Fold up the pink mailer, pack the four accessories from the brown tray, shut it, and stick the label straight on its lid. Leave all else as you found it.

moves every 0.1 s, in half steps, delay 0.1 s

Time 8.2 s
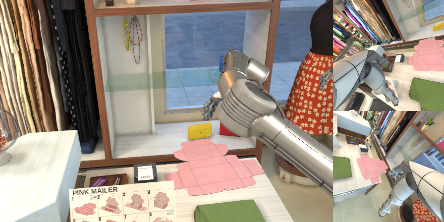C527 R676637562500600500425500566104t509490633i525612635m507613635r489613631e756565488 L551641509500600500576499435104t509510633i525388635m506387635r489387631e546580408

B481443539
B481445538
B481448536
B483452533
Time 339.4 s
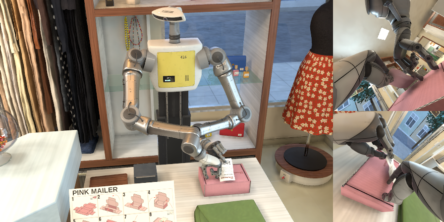C527 R552757575501600500600499501018t515527634i516574635m507547580r489544571e453694618 L568743589555539426493590542000t517456633i518445635m507452568r489454560e610730691

L499476504
L499484504
Rt500500501
Ri499503501
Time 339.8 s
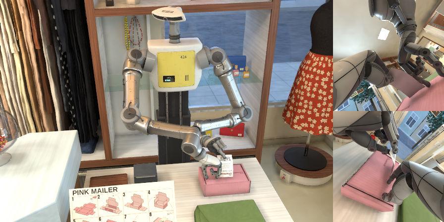C527 R552757575501600500600499501018t515527634i516574635m507547580r489544571e453694618 L568738590555539426493590543000t517456633i518445635m507452568r489454560e611729690

hold
R498504501
R496492499t500499500
R494476494i500502500
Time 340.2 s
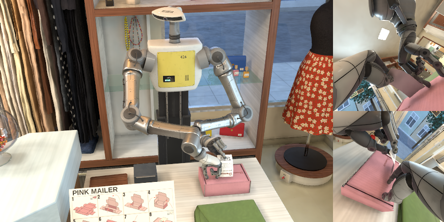C527 R552757575500600500600500501018t515527635i516575636m507547580r489544571e453694618 L568738590555539426493590542000t517456633i518445635m507452568r489454560e611729690

R498452488i500499499
R500434483i500498499
R511424479i500498500
R521428482
